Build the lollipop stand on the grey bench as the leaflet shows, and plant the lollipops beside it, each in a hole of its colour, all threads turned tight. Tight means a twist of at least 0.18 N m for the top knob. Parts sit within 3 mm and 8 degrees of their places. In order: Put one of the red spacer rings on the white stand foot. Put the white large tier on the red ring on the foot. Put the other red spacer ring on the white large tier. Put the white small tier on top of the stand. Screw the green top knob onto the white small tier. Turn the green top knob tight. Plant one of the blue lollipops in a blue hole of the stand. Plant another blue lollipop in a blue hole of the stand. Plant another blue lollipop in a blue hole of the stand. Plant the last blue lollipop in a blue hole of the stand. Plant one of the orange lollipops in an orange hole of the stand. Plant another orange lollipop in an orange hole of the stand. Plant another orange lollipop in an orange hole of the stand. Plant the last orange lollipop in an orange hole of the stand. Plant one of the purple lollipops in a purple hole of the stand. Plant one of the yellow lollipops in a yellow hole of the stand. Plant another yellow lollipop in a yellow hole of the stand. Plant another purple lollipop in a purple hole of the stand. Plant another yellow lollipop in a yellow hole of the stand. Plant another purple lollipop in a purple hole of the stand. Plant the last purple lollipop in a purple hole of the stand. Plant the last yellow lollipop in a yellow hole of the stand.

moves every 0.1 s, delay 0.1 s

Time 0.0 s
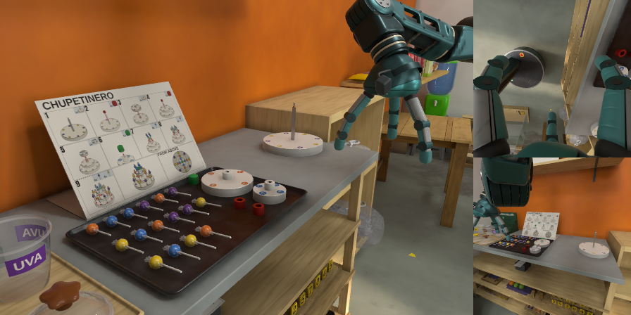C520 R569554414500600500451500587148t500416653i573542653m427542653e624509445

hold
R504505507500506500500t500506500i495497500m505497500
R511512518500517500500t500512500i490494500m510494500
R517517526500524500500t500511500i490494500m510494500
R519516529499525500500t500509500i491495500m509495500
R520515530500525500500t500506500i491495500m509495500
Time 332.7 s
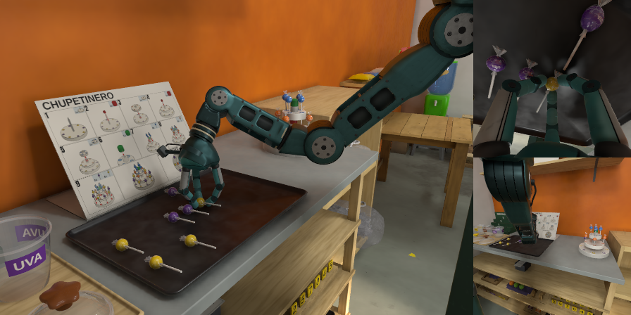C520 R477602453500600500567500574022t500480652i517510652m483510652e550566456

Rm510494496
Rt500506498i493496497m507496497
Rt500505498i495497498m505497498
hold
hold
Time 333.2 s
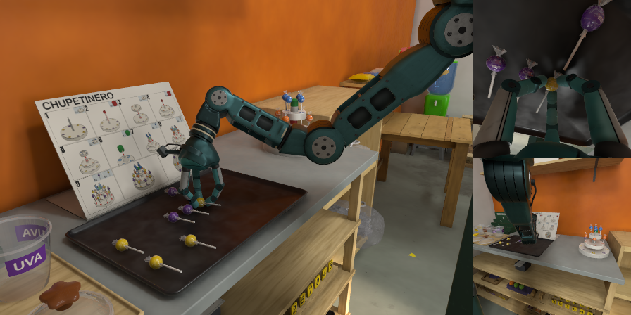C520 R477602453500600500567500574019t500482652i515509652m485509652e550566456

R502482503500499502500
R507465508501499506500
R518465521504498513500i494496497m506496497
R530476534506498517500t500506497i493495496m507495496
R536485542507498517500t500507497i492495496m508495496
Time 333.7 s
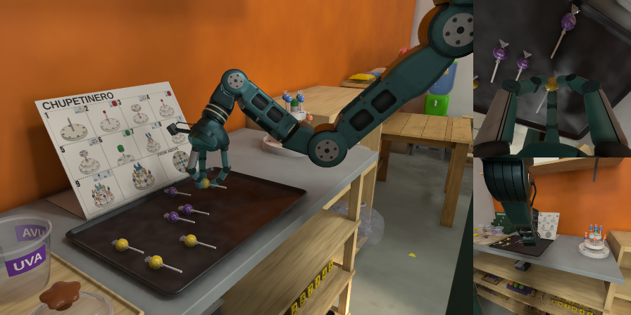C520 R482590460486599504565506576019t500482652i515509652m485509652e553568458

R536490544507499516500t500508497i492494496m508494496
R536493544506499514500m508494496
R537495543507500512500m508494496
R538495542507500510500i492494496m508494496
R538495541507500510500i492494496m508494496
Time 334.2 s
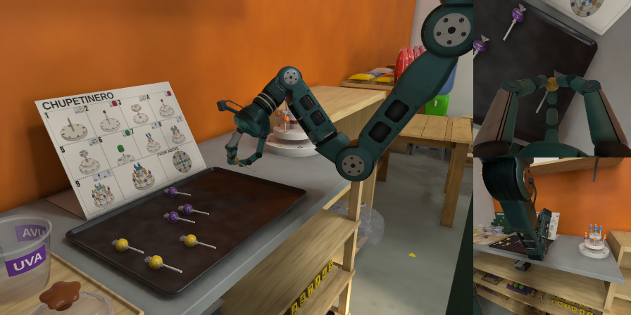C520 R501585483459590515561514578018t500482652i515509652m485509651e574580464

R539496541507500510500i492494496m508494496
R540496540507500510500i492494496m508494496
R540495540508500509500i492494496m508494496
R540495539508501509500i492494496m508494496
R540494539508502510500i492494496m508493496
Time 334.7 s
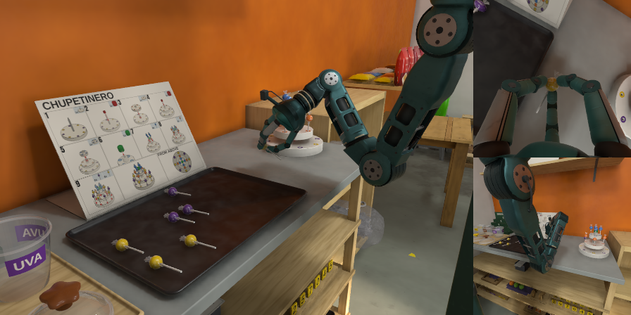C520 R521581505443578526557515580018t500482652i515509652m485509651e591585467

R540494539508502510500i492494496m508493495
R540494539509502510500i492494496m508493495
R539495539509503511500i492494496m508493495
R538494539509504511500i492494496m507493496
R538494540510504511500i493494496m507493496
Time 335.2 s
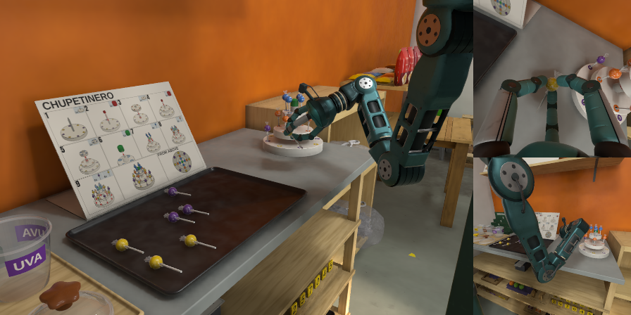C520 R541578524431561538557514581018t500482652i515509652m485509651e603587467

R538495541510505511500i493494496m507493495
R537495541510505512500i493494496m507493495
R536496542511506512500i493494496m507493495
R535497542511507512500i493494496m507493496
R532499544512508512500i493494496m507493496
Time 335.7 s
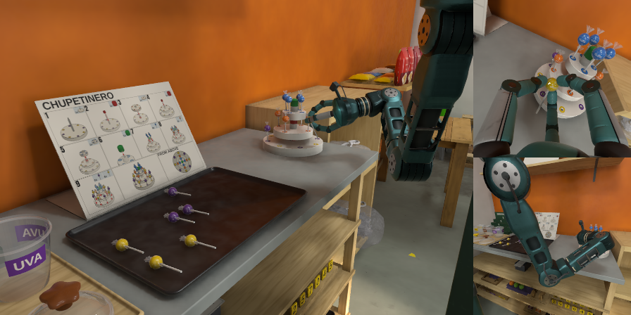C520 R563574549423533555561513578018t500482652i515509652m485509651e611586471

R528502546513509513500i493494496m507493496
R522506549515511515500i493494496m507493496
R515511549516513515500i493494496m507493496
R506516538514513513500i493494496m507493496
R500518525511511510500i493494496m507493496
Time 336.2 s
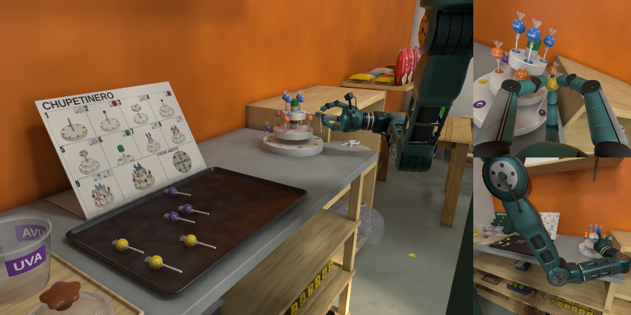C520 R575576575431496573572511568018t500482652i515509652m485509651e615582479

R498515512506507506500t500508496i493494496m507493496
R498509503t500507497i495495497m505494497
Rt500506497i496496498m504494497
R500502499i497496498m504495497
R500501500i497496498m504495497
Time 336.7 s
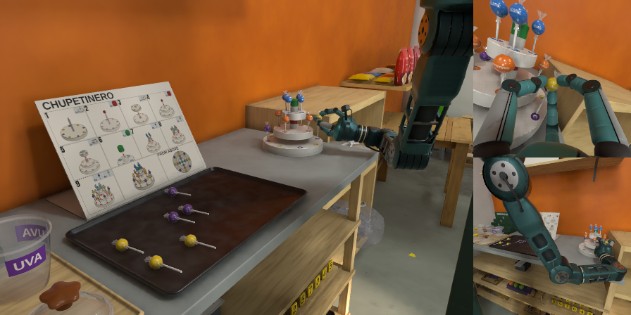C520 R575581579438486577577512563019t500482652i515509652m485509651e614581482

Ri496496498m504494498
Ri496496498m504494498
Ri496496498m504494498
Ri496496498m504494497
R500502500i496496498m504494497
R500505501i496496498m504494497
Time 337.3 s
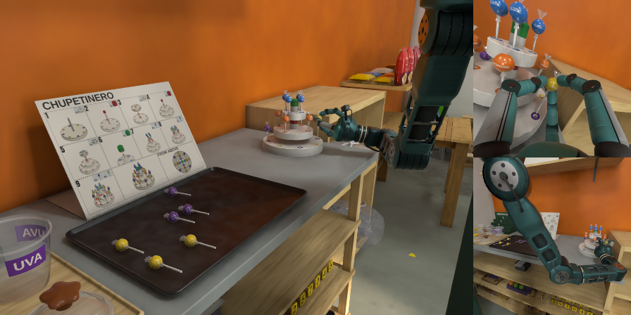C520 R575581580438486577577512563019t500482652i516509652m485509651e614581482

R499505501i496496498m504494498
R499505500i496496498m504494498
R500506499i497496498m504494497
R500506499i497496498m504494497
R500505500i497496498m504494497
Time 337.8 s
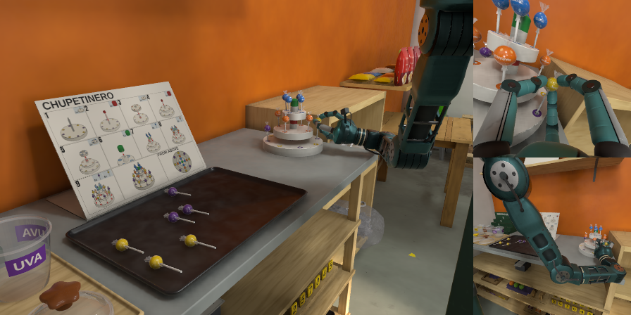C520 R575584580438486577577512563019t500482652i516509652m485509651e614581482

R500505500i497496498m504494497
R500505499i497496498m504494497
R500503499i497496498m504494497
Ri497496499m504494498
Ri497496499m504494498
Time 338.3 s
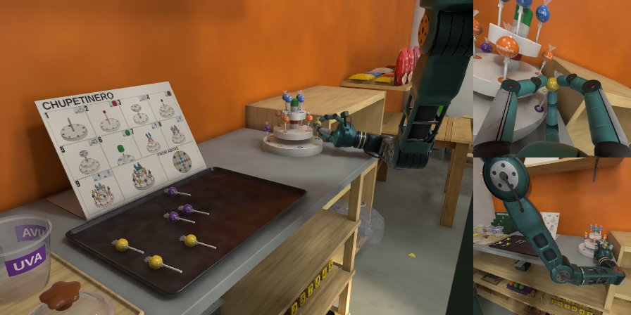C520 R575586579438486577577512563019t500482652i516509652m485509651e614581483

Ri497496498m504494497
Rt500504498i497497498m503496498
Rt500501499i499499499m501498499
Rt500499500i501500500m499500500
Rt500499500i501501500m499501500
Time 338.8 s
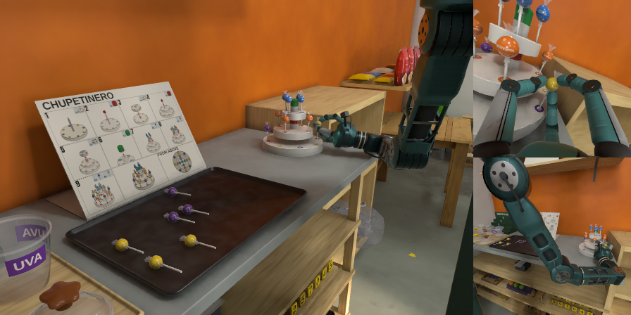C520 R575587579438486577577512563020t500481652i516509652m484509651e614581483

Rt500498500i502501500m498501500
hold
R501501499
R503503496498500499500
R507503492496501497500t500498500i502501500m498501500
R513498488490501495500t500497500i503502500m497502500
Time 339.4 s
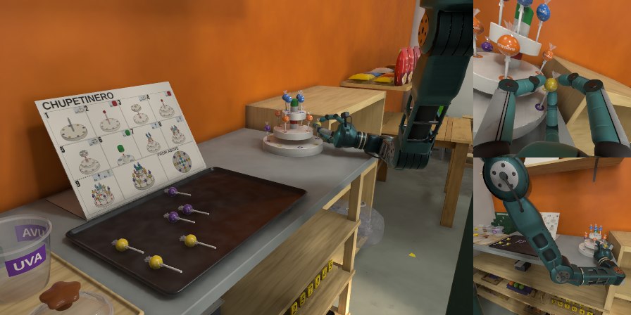C520 R576587579438487578577512563025t500479652i518510652m482510652e614581482

R518492486482501494500
R524489489474498495500t500498500i502501500
R527489493469495497500i502501501m498501501
R524493496466494496500t500499501
R517498495466495494500
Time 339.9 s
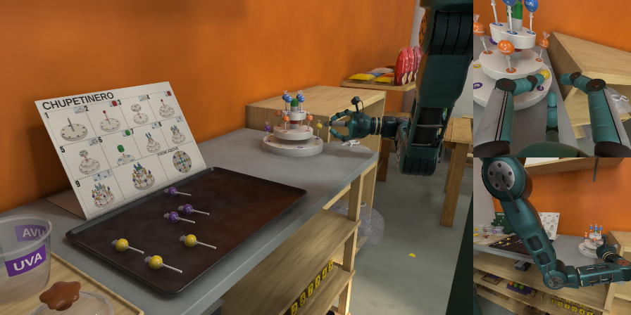C520 R586584573436521574577528558032t500475652i521512652m479512652e618583477

R505503494466500492500t500499500
R493505494467506491500
R481503496470513490500
R473500500473519491500
R470496506475524493500
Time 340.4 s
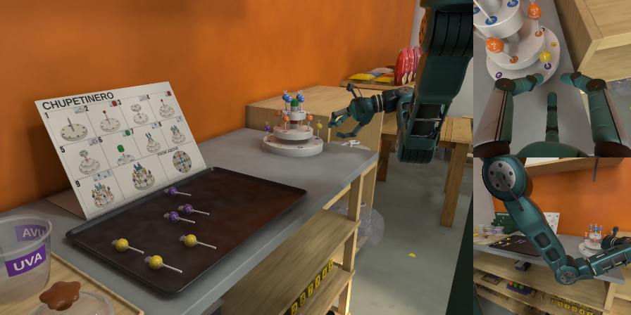C520 R588587570444565551583545534034t500474652i522513653m478513652e618579487

R470491513476526494500
R476488518476525493500
R484487521475524493500
R492487518475523492500
R498488514476523491500
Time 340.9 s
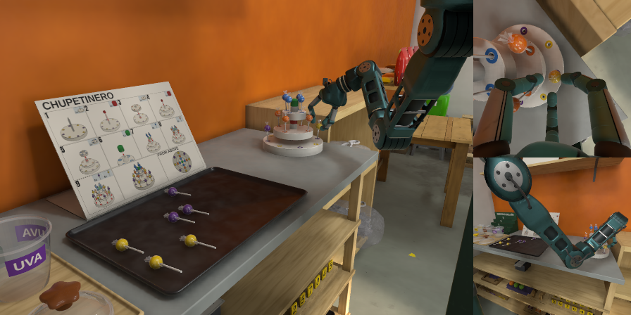C520 R575583576476593528590532470034t500474652i522513653m478513652e606571500

R500490508479526490500
R499493503484528490500
R497501499491524493500
R497507498497518495500
R498509499500510497500
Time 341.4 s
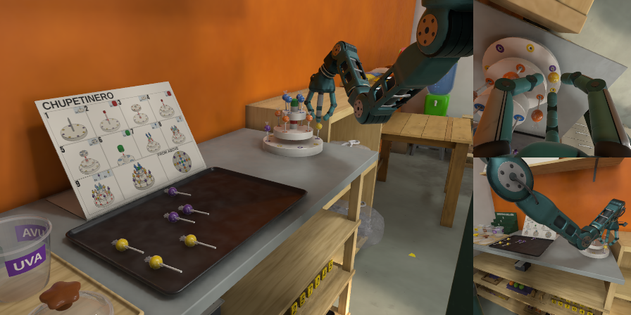C520 R574579580497600500567502426034t500474652i522513653m478513652e597557512

R499507500t500502500i497498500m502499500
R500505500t500504500i495497500m504497500
hold
Rt500504501i495497500m504497500
Rt500504501i495497500m504497500
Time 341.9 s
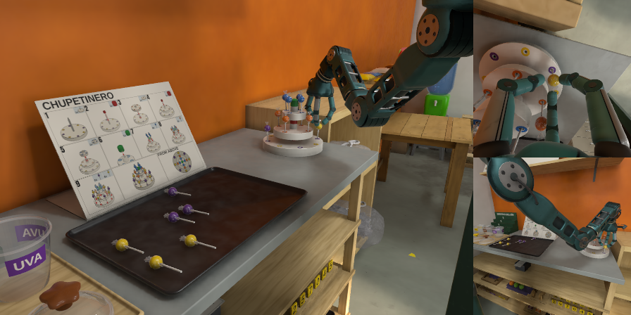C520 R574583579500600500561500420027t500478652i518511653m481511653e595559510

Rt500505500i495497500m504497500
Rt500506500i495497500m505497500
Rt500506500i495497500m505497500
Rt500505500i495497500m505497500
Rt500506500i494497500m505497500
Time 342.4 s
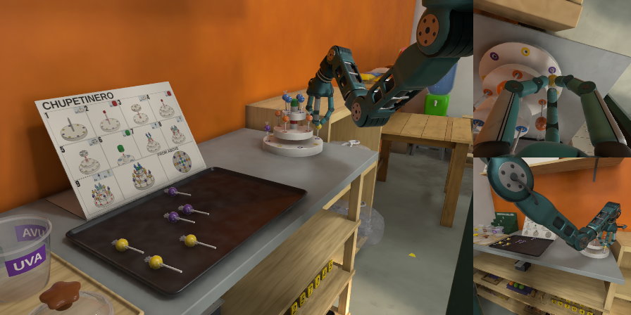C520 R574583579500600500561500421013t500484653i512507653m487508653e595559510

Rt500506500i494497500m505497500
Rt500502499i496498498m503498498
Rt500503497i494497495m506497496
R500501500
hold
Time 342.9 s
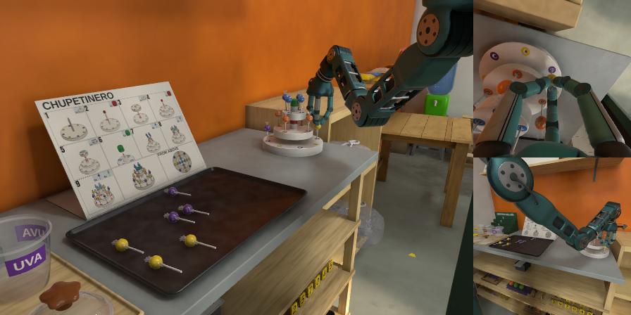C520 R574582579500600500561500421006t500488653i509505654m490506653e595559510

hold
hold
R500488500
R499475503
R497466514501501500500
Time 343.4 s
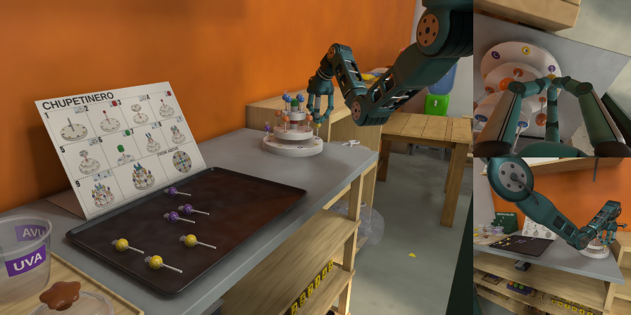C520 R574579579500600500561500421005t500488652i508505652m490506653e595558511

R493465526501502500500
R488465532502502501500
R482466532505501501500
R473470528506498501500
R464477522506496501500
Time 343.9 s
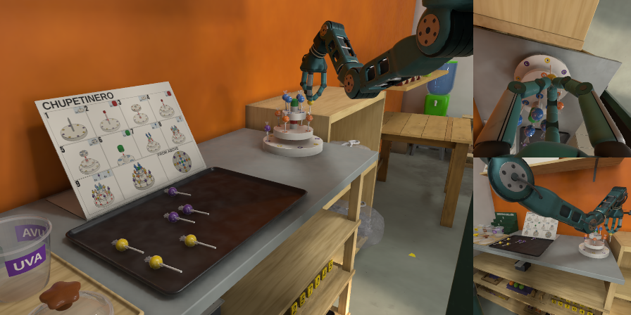C520 R567561594499600504559504419005t500488652i508505652m490506652e591540521

R455488513504495501500
R451499504502494500500
R450510495500493499500
R453518488498493498500
R460525481496492496500
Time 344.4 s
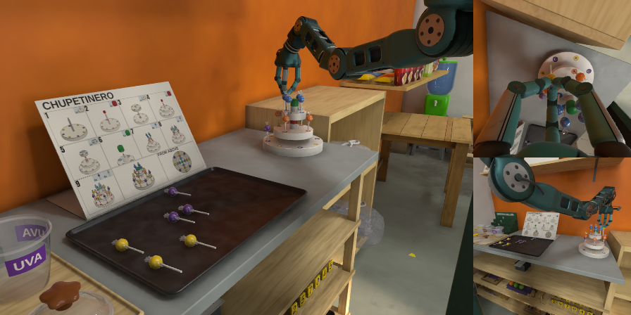C520 R543559597499600507568506427005t500488652i508505652m490506652e579527523

R467528478495492495500
R479527483496494496500
R491521490498496497500
R498514496499498498500
R500507499
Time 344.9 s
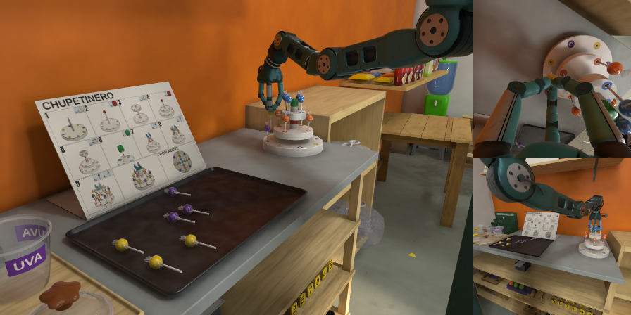C520 R531571589506600500575496434005t500488652i508505652m490506652e570526519

R500503500
hold
hold
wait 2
R500502500
R500505500
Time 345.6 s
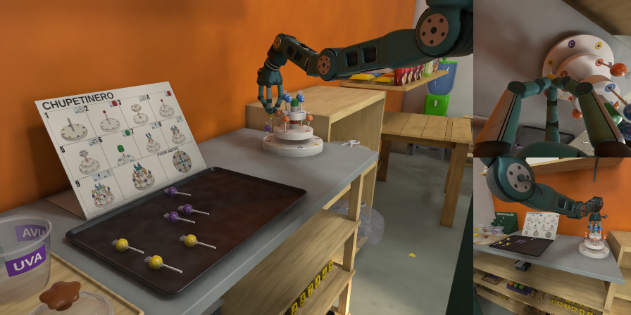C520 R531574588506600500575495434005t500488652i508505652m490506652e570527519

R500506501
R500506501
R500505501
R500505500
R500505500
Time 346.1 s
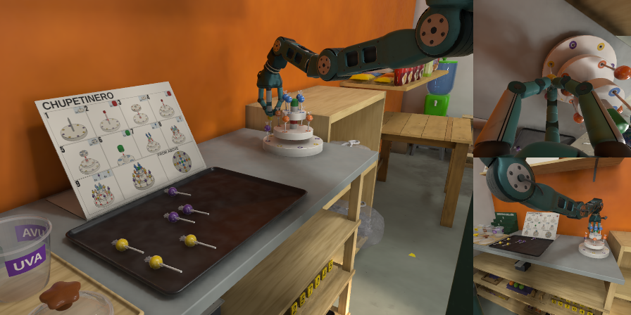C520 R531576589506600500575495434005t500488652i508505652m490506652e570527519

R500505500
R500506501
R500506501
R500505500
R500505500
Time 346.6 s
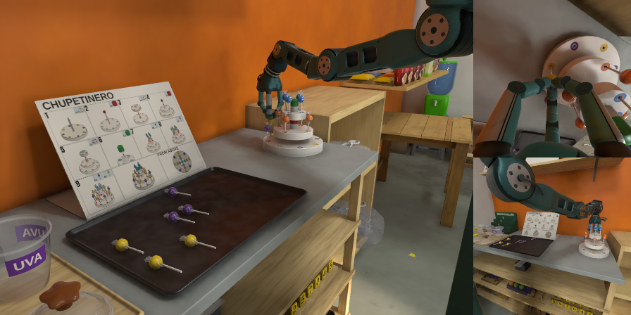C520 R531579589506600500575495434005t500488652i508505652m491505652e570527519

R500506500
R500505500
R500504500
hold
hold
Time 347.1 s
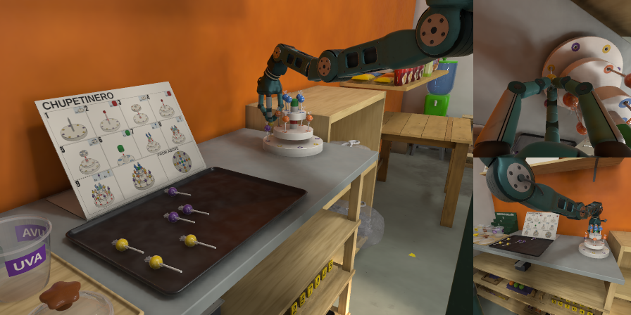C520 R531582589506600500575495434005t500488652i508505652m491505652e571528519

hold
Rt500502499i498499499m502499499
Rt500501500i499500500m501500500
Rt500499500i501501500m499501500
Rt500498500i502501500m498501500
Rt500497500i502501500m498501500
R500500500t500496500i503502500m497502500
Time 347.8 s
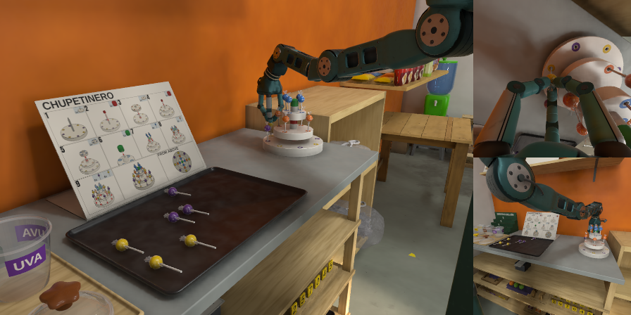C520 R531582589506600500575495434008t500487652i510506652m489506653e571528519

Rt500494500i506503500m495503500
Rt500496500
hold
hold
R499492500500498500500t500496500i505503500m496502500
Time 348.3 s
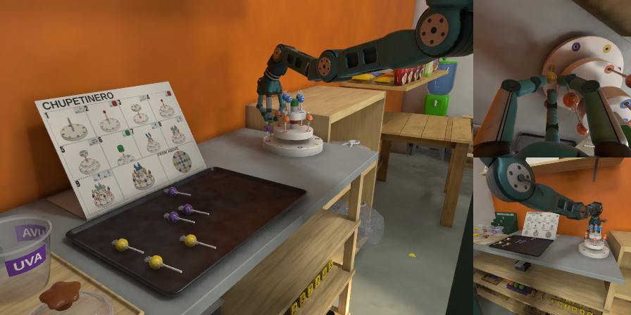C520 R531582589506600500575495434019t500481652i515509652m484509653e571528519

R497477500501495500500
R490468492502489500500i503502500
R480467479502480499500
R473474466501476498500
R471484457500479498500
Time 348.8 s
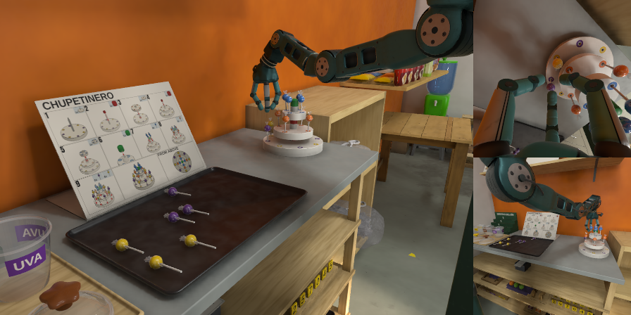C520 R525569583506600504588496452028t500477652i520511652m481511653e569528518

R473493451498483498500
R476498449497486498500
R478501449497488498500
R480503448497489498500
R481504447497489499500
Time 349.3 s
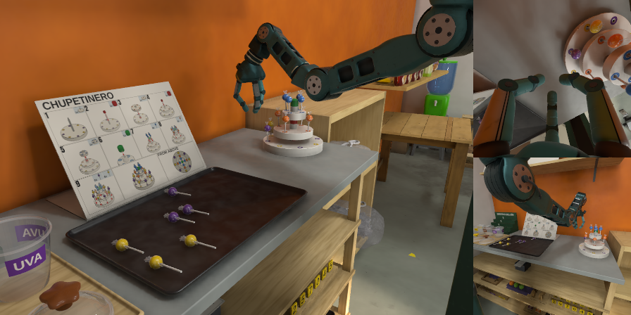C520 R511566557508600504598493480028t500477652i520511652m481511653e560539508

R482505447497490499500
R483505447497490499500
R484505447498490499500
R485505447498490499500
R485505446498490499500
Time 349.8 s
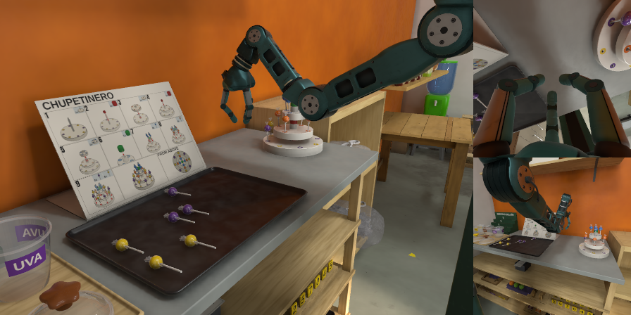C520 R502569528509600503600491499028t500477652i520511652m481511653e554549494

R485505447498491499500
R486506447497491500500
R486505447497490500500
R486505447498490500500
R486505447498490501500
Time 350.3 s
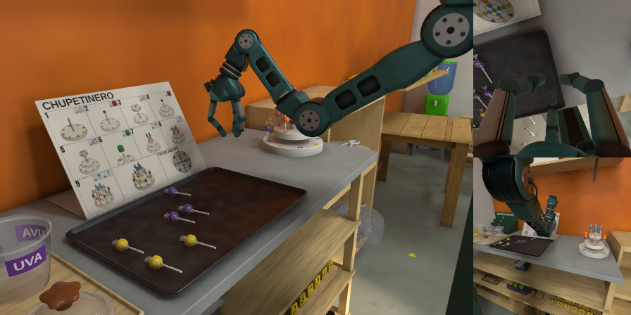C520 R494571499509600501598491518028t500477652i520511652m481511653e550556480

R486504446498490501500
R486504446499490501500
R486504447499490501500
R487504447498490501500
R487504447498490502500
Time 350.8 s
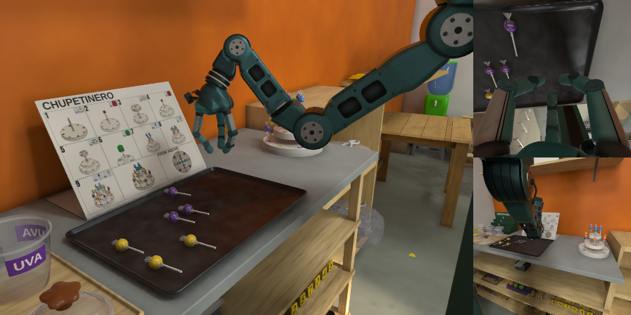C520 R487574470508600501593493536028t500477652i520511652m481511653e546559464

R488504446498490502500
R489504446499490502500
R490505445499489502500
R490506445499489502500
R491507446499489502500
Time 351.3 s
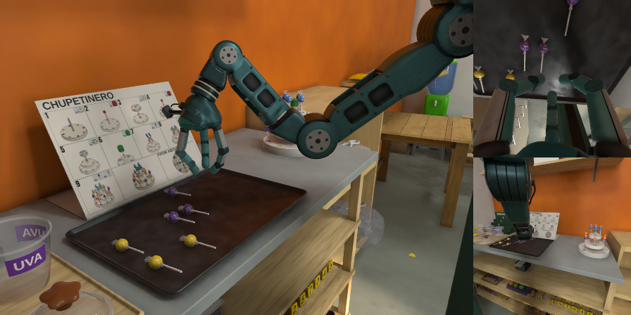C520 R481576444505600500585496552028t500477652i520511652m481511653e544560450

R493509447499489502500
R494513448499487502500
R494518449499486503500
R495521461500488503500
R498520482
